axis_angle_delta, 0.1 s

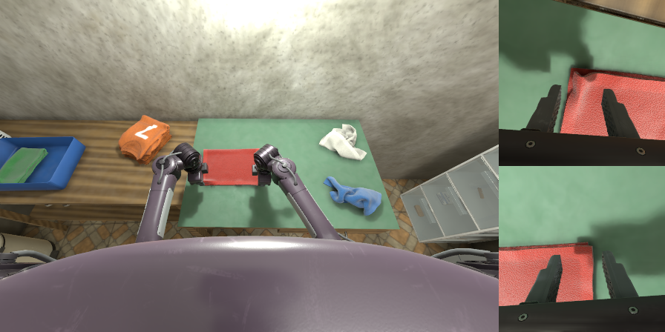R 469 -55 64, 11 0 -99, -99 -1 -11, 44. L 474 205 59, 9 -1 -100, 99 11 9, 44. Base. Head 0 60. Camera 121 1 779, 50 0 -87, 0 -100 0

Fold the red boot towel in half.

right position: -0.2 -1.1 0.8; rotation: -0.09 -0.61 -0.79 0.6
left position: 0.5 0.0 0.4; rotation: -0.17 0.09 0.98 6.1
base: 0.0 0.0 0.0
head: 0.1 0.0
